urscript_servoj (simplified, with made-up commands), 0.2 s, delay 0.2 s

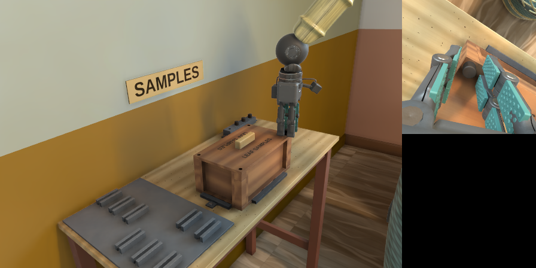R joints 162 21 7 131 -37 -39 14, 545 -256 133, 0 0 -100, -29 96 0, 32. Torso joints 506. Camera 125 539 507, 65 -65 -40, -73 -68 -6
servoj([2.8283, 0.3689, 0.1256, 2.2799, -0.6436, -0.6783, 0.2473])
rq_move(181)
set_torso([0.506])

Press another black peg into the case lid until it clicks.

servoj([2.8221, 0.3958, 0.1286, 2.1938, -0.6220, -0.7578, 0.1919])
